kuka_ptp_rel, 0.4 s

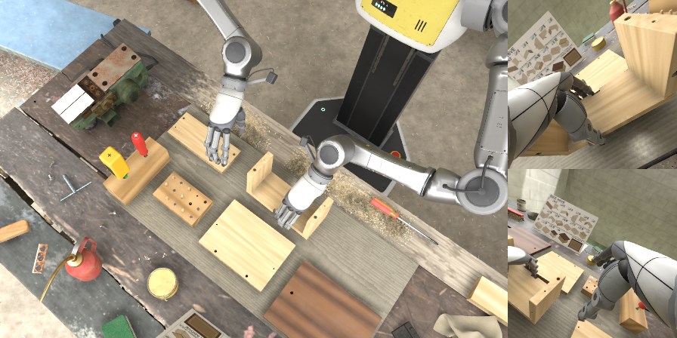R joints 56 67 -81 127 13 -51 98, 611 -158 1024, 19 27 -95, 97 13 23, 103, tips 9 -8 133, 25 110 136, 6 111 135, -11 112 131. L joints 55 36 -88 108 16 -74 97, 601 41 865, 3 -2 -100, -100 6 -3, 83, tips 10 -1 134, 25 -100 136, 7 -101 135, -11 -101 131. Torso joints 811. Base. Camera 999 182 2055, -33 -23 -92, -61 79 2

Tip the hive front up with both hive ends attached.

R: PTP_REL {A1 2.71, A2 1.22, A3 2.02, A4 0.79, A5 14.69, A6 1.59, A7 5.76}
R: GRIP(102.0)
L: PTP_REL {A1 -3.59, A2 6.09, A3 1.71, A4 4.70, A5 -13.96, A6 11.76, A7 0.12}
L: GRIP(68.6)
L: SET_ring({ring_x 0.1, ring_y 1.7, ring_z -0.4})
